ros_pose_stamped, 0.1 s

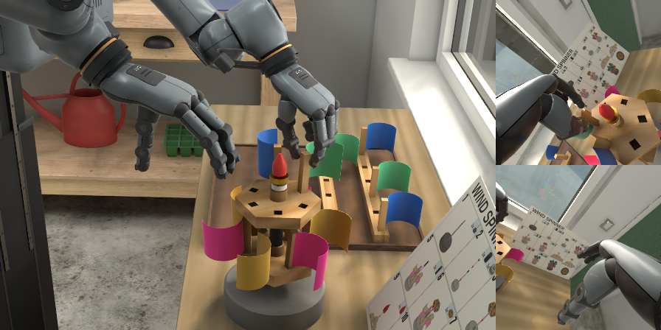R 466 -294 379, 22 1 -98, 97 6 22, 96, tips 17 -13 122, 29 106 123, 6 107 125, -18 107 121. L 544 -18 274, 6 -1 -100, -96 27 -6, 11, tips 17 -27 123, 25 -65 125, 6 -44 74, -13 -40 66. Base. Camera 828 -1047 812, -31 83 -47, 93 36 2
right_pose: {position: {x: 0.4659, y: -0.2944, z: 0.3792}, orientation: {x: 0.681, y: 0.724, z: 0.079, w: 0.076}}
right_gripper: {position: 0.0960}
right_thumb: {thumb_x: 0.0169, thumb_y: -0.0128, thumb_z: 0.1219}
right_index: {index_x: 0.0291, index_y: 0.1060, index_z: 0.1235}
right_middle: {middle_x: 0.0056, middle_y: 0.1070, middle_z: 0.1246}
right_ring: {ring_x: -0.0180, ring_y: 0.1068, ring_z: 0.1211}
left_pose: {position: {x: 0.5438, y: -0.0181, z: 0.2738}, orientation: {x: -0.603, y: 0.797, z: -0.025, w: 0.021}}
left_gripper: {position: 0.0109}
left_thumb: {thumb_x: 0.0169, thumb_y: -0.0273, thumb_z: 0.1229}
left_index: {index_x: 0.0252, index_y: -0.0654, index_z: 0.1247}
left_middle: {middle_x: 0.0056, middle_y: -0.0439, middle_z: 0.0741}
left_ring: {ring_x: -0.0131, ring_y: -0.0400, ring_z: 0.0661}
base: {forward: 0.0000, left: 0.0000, turn_left: 0.000}

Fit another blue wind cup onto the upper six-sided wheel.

right_pose: {position: {x: 0.4659, y: -0.2945, z: 0.3792}, orientation: {x: 0.681, y: 0.724, z: 0.079, w: 0.076}}
right_thumb: {thumb_x: 0.0168, thumb_y: -0.0127, thumb_z: 0.1219}
right_index: {index_x: 0.0291, index_y: 0.1059, index_z: 0.1235}
left_pose: {position: {x: 0.5455, y: -0.0142, z: 0.3013}, orientation: {x: -0.598, y: 0.801, z: -0.024, w: 0.019}}
left_thumb: {thumb_x: 0.0171, thumb_y: -0.0270, thumb_z: 0.1229}
left_index: {index_x: 0.0247, index_y: -0.0655, index_z: 0.1247}
left_middle: {middle_x: 0.0056, middle_y: -0.0439, middle_z: 0.0743}
left_ring: {ring_x: -0.0132, ring_y: -0.0400, ring_z: 0.0662}
